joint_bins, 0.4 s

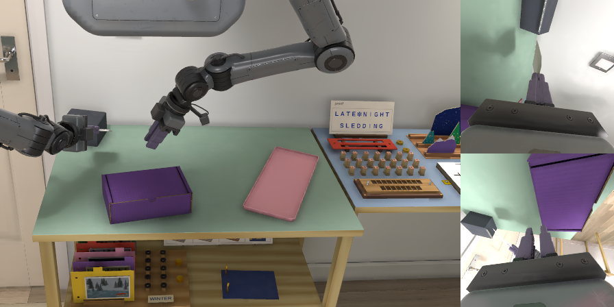R joints 19 43 -82 117 -22 -45 11, 231 -23 168, 17 46 -87, -97 -9 -24, 16. L joints -22 34 -42 96 16 8 -65, 341 130 148, 80 -48 -35, 37 -6 93, 0. Torso joints 733. Base. Camera -1019 105 870, 83 -23 -50, -22 -97 8

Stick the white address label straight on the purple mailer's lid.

128 128 128 128 128 128 128 43 100 98 112 127 166 137 97 1 128 128 128 128
